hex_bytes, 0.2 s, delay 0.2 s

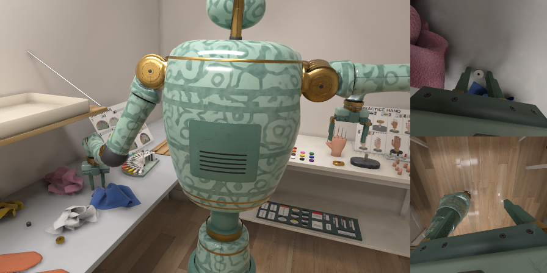R 569 362 1072, 0 100 0, 98 0 -17, 110. L -464 642 1144, -1 100 1, 96 0 27, 34. Base. Camera 654, 1 32 95, 100 -2 0

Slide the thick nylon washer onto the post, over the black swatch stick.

8008008008008008000007FB8047FE800800800DFB800800800
